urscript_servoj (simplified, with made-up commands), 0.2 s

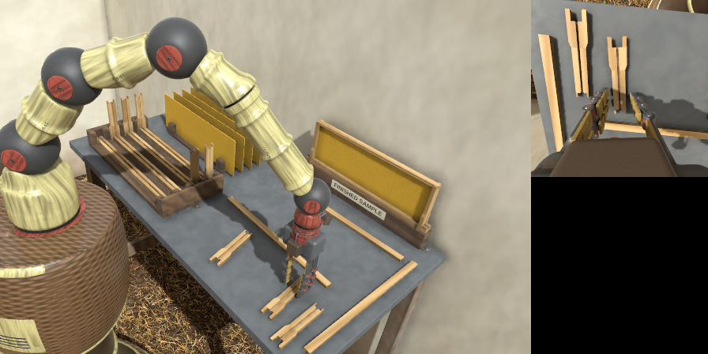R joints 86 36 22 83 0 39 124, 80 -639 36, 0 1 -100, 50 87 0, 43. Torso joints 265. Base. Camera -699 -638 895, 81 11 -58, 19 -98 8
servoj([1.4929, 0.6318, 0.3771, 1.4457, -0.0019, 0.6883, 2.1709])
rq_move(172)
set_torso([0.265])
set_base([0.000, 0.000, 0.0000])

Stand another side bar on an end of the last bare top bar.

servoj([1.4927, 0.6401, 0.3893, 1.4483, -0.0011, 0.6538, 2.1707])
rq_move(212)
set_base([0.000, 0.000, -0.0005])
